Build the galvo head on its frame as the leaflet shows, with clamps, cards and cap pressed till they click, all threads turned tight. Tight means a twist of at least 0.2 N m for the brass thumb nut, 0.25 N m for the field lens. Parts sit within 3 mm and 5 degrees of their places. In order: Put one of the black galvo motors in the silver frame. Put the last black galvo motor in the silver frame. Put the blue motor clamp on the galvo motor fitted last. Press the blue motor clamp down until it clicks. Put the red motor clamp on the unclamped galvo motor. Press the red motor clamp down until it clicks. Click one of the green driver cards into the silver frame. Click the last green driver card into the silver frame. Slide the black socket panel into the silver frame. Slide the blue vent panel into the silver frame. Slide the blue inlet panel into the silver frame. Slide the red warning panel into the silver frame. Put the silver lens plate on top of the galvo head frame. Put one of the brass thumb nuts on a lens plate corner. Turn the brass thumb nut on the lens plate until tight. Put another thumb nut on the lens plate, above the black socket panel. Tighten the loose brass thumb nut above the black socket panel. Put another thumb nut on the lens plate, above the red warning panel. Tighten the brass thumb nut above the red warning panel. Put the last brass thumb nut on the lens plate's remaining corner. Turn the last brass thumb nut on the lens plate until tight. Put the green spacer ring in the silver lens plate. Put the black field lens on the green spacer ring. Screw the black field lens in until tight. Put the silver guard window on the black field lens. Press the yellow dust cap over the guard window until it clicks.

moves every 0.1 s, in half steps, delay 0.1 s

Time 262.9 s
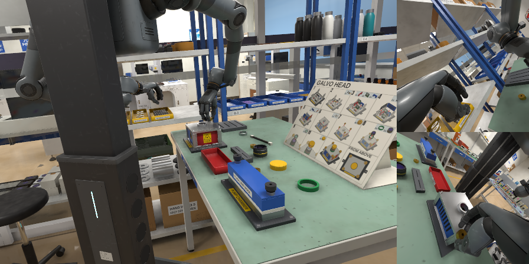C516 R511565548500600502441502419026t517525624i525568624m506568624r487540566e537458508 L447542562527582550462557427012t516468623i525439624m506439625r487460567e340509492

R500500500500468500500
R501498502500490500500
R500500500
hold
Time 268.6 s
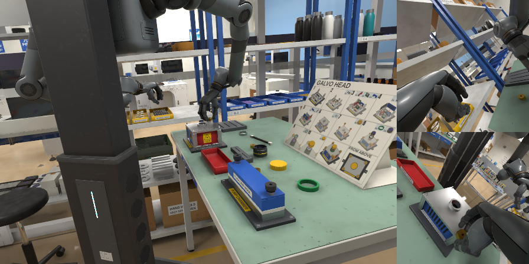C516 R511565548501600501412501452027t517525624i525569624m506569625r487540566e541457503 L447542562527582550462557428012t516468623i525439624m506439625r487460567e340508492

R499500498500506500500t502522493i499490497m500489496r500500498
R499500498500506500500t500499500i500497500m500498500r500500501
R497500499500510500500t501515496i500494499m500494498r500500499
R497498499500524500500t503529488i499488496m500487494r500500497
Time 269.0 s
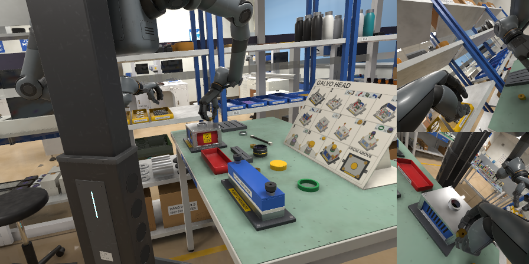C516 R511566548501600501411501454017t517530623i525564623m506564623r487540566e542457503 L447542562527582550462557428012t516468623i525439624m506439625r487460567e340508492

R497500499500544500500t505538482i499484494m500483492r500500497
R496500499501574502500t505533485i499487495m500485493r500500497
R494498500501600502500t504530487i499488496m500485494r500500497
R494498500500614500500t503526490i499490497m500487495
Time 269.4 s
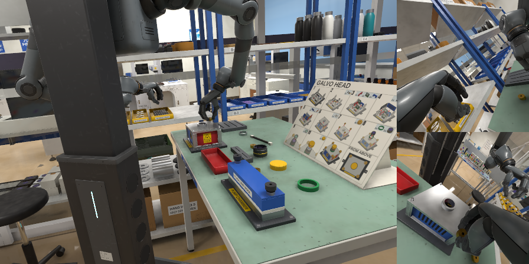C516 R511566548501600500401501486015t517531622i525562623m506563623r487540563e547456496 L447542562527582550461557428012t516468623i525439624m506439625r487460567e340508492

R494498502500618500500t503522493i499492498m500490497r500500497
R494498502502618499500t503516495i500495499m500492497r500500497
R495498504502620499500t503512497i500499500m500494498
R499500504500620500500t504509498i500502500m500495498r500501498
